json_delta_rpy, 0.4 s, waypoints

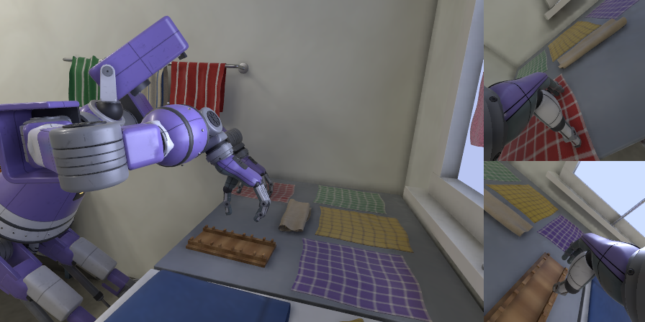R 529 -123 884, 0 0 -100, 100 -7 0, 55, tips 15 12 125, 21 82 125, 4 81 126, -12 82 121. L 522 309 794, 1 0 -100, -99 16 -1, 96, tips 15 11 123, 21 -104 125, 3 -104 125, -12 -104 122. Base. Camera 593 -818 1157, -11 97 -21, 99 12 6

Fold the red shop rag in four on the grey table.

{"right": {"position": {"x": 0.3, "y": 0.1, "z": -0.2}, "thumb": {"thumb_x": 0.1, "thumb_y": -0.2, "thumb_z": 0.0}, "index": {"index_x": 0.0, "index_y": 0.2, "index_z": 0.0}, "middle": {"middle_x": 0.0, "middle_y": 0.1, "middle_z": 0.0}}, "left": {"position": {"x": -8.8, "y": -48.3, "z": -2.2}, "rotation": {"roll": -0.1, "pitch": 0.7, "yaw": -0.1}, "thumb": {"thumb_x": 0.2, "thumb_y": 0.1, "thumb_z": 0.3}, "index": {"index_x": -0.1, "index_y": 0.1, "index_z": 0.1}, "middle": {"middle_x": 0.9, "middle_y": 1.6, "middle_z": 0.6}}}
